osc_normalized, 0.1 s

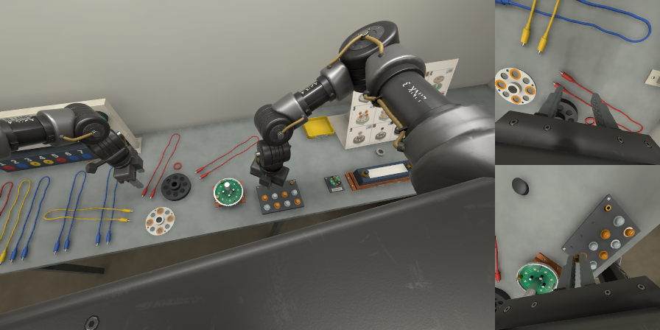R 393 -162 880, 0 0 -100, -64 -77 0, 10. L 539 269 872, 0 0 -100, 100 -7 0, 53. Base. Head -15 60. Camera 115 -17 1543, 48 -13 -87, -26 -97 0

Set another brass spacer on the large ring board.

[-0.013, 0.128, 0.005, -0.001, 0.000, 0.101, 0.87, 0.000, 0.000, 0.000, 0.000, 0.000, 0.000, 0.04, 0.000, 0.000, 0.000, 0.000, 0.000]
